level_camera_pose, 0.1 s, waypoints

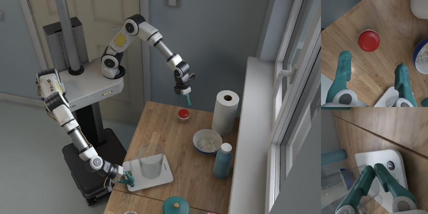R -133 1406 860, 80 59 -10, -59 79 -17, 0. L 128 1301 1285, 12 99 -7, 47 -12 -87, 72. Camera 1464, 0 73 69, 100 0 0
R467852465580559490441579483000 L532825571512599493547488413072

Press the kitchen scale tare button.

R468856465580559490440578483000 L532826571512599493547488413072
